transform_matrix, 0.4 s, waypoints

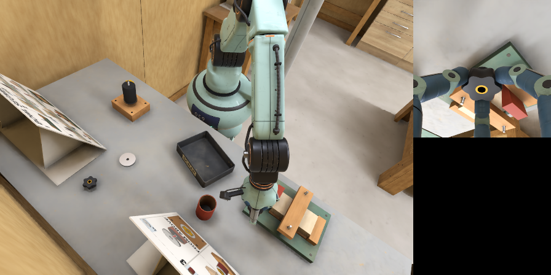R 412 359 983, -5 21 -98, -98 -22 0, 31, tips 0 -24 145, 20 12 145, -20 12 145. Base. Camera 757 289 1609, -59 -22 -77, -51 85 16
matrix: 0.215 -0.975 -0.052 0.412 -0.952 -0.221 0.213 0.359 -0.220 0.004 -0.976 0.983; gripper: 0.031; thumb: 0.000 -0.024 0.145; index: 0.020 0.012 0.145; middle: -0.020 0.012 0.145
base: 0.000 0.000 0.000

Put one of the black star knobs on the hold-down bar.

matrix: 0.419 -0.903 -0.095 0.380 -0.892 -0.429 0.145 0.450 -0.172 0.024 -0.985 0.984; gripper: 0.017; thumb: 0.000 -0.016 0.142; index: 0.010 0.005 0.141; middle: -0.010 0.006 0.140
